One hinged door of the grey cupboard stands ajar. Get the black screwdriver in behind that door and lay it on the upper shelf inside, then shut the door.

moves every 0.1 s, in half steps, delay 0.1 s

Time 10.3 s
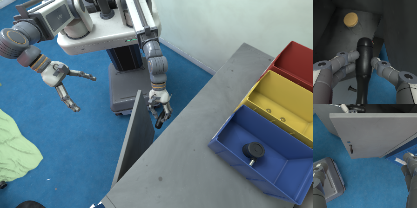C566 R421626320552582477478487403126t500425646i512574647m488574647e386584357 L492668306499579439411528536021t500518645i512483647m488478647e486617367

R499534502e500538500 L499534502e501538503
R499544502e500546500 L499542502e501546503
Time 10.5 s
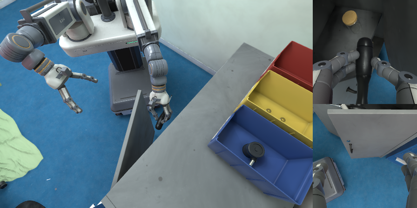C566 R421631320552582477477487403126t500425646i512574647m488574647e386590357 L492673306499579439411528536021t500518645i512483647m488478647e486624367

R499544502e500546500 L499544502e502546501
R499540502e500542500 L499540502e502544501
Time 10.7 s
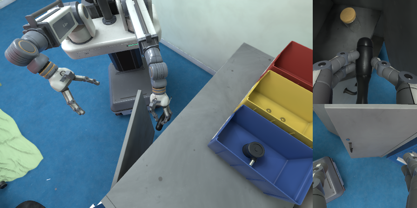C566 R421635320552582477478487403126t500425646i512574647m488574647e386593357 L492677306499579439411528536021t500518645i512483647m488478647e486626367

R499538502e500542500 L499538502e502542501
R500540500e500544500 L500540500e502544501
